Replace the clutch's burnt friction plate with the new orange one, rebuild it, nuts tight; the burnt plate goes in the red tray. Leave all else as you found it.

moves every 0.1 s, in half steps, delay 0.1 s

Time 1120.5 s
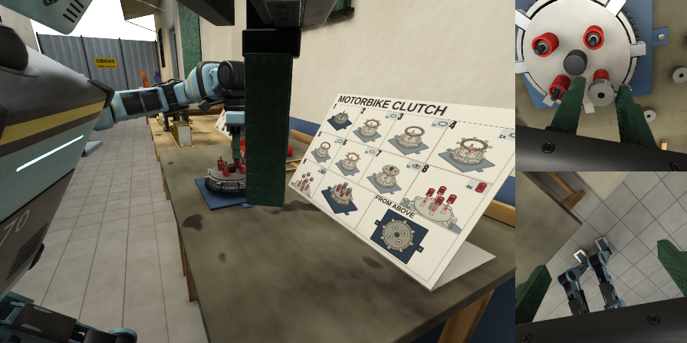C521 R501513266501600501486501401110e465493206 L487551418500600500484500599032e428515466

L500500500500386500500
L500500500500386500500
L500502500500388502500e500494500
L500500500502388500500
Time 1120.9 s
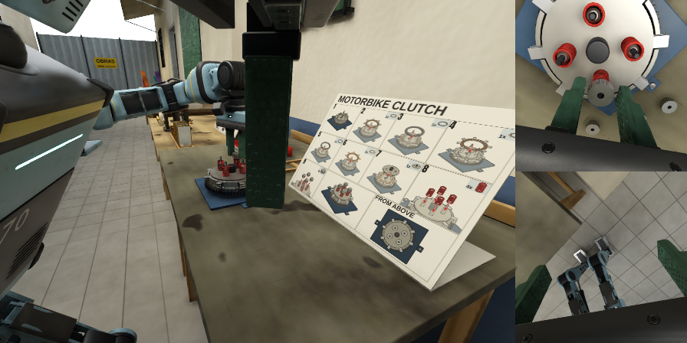C521 R501513266500600501486501401110e465493206 L487551418500600500416500554032e428515466

L500500500502388500500
L500500500500388500500e496494502
L500500500500386500500
L500498500500388500500
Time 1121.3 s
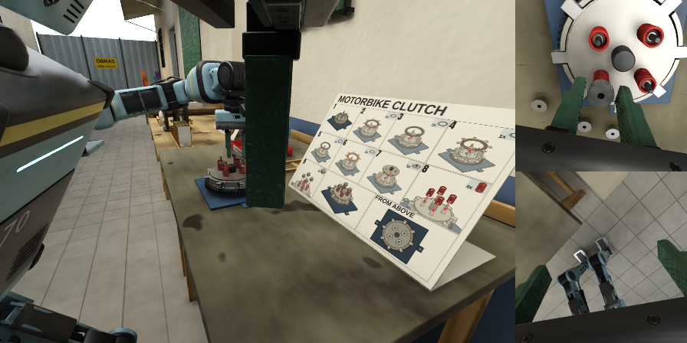C521 R501513266500600501486501401110e465493206 L487551418500600500404500473032e428514466

L500500500500388500500e498490500
L500502500500386502500
L500500500500388500500
L500500500502388500500
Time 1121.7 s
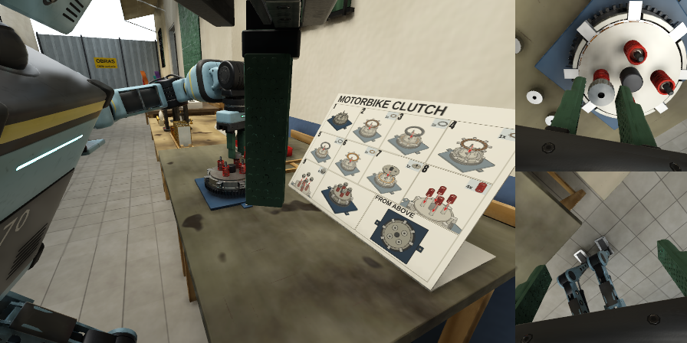C521 R501513266500600501486501401110e465493206 L487551418500600500455500411032e427512466

L500500500502386500500
L500500500500388500500e500492500
L500500500500388500500
L500498500500388500500
